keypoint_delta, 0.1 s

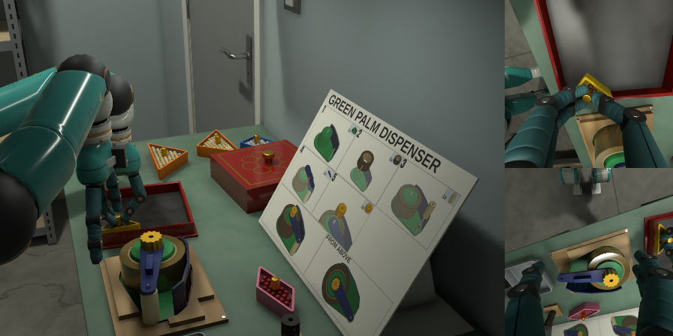R -236 464 788, 0 100 0, -8 0 100, 126, tips 0 -75 146, 12 74 147, -12 74 147. L -259 547 973, -5 100 -3, 100 5 7, 3, tips 0 11 146, 12 -9 147, -12 -9 146. Base. Camera 603, 0 42 91, 100 1 0

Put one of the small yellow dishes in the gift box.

L500500500495500500504501500t500498499i500502499m500502499 B500500500
